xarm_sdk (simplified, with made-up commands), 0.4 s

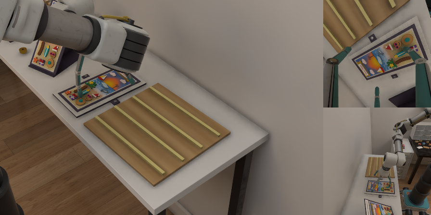R 476 155 45, 22 1 -97, -54 84 -11, 175, tips 0 -96 200, 83 48 199, -83 48 200. Base. Camera -70 -912 925, 45 62 -65, 81 -59 0
arm.set_servo_cartesian([476.2, 154.7, 45.3, -173.4, 11.2, -146.0])
arm.set_gripper_position(850)
arm.move_thumb(0.0, -96.4, 199.7)
arm.move_index(83.4, 48.3, 199.5)
arm.move_middle(-83.5, 48.2, 199.7)
base.move(0.0, 0.0, 0.0)

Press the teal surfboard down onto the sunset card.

arm.set_servo_cartesian([477.8, 158.2, 44.5, -173.4, 11.2, -146.1])
arm.move_index(83.9, 48.1, 198.8)
arm.move_middle(-83.7, 48.4, 199.5)
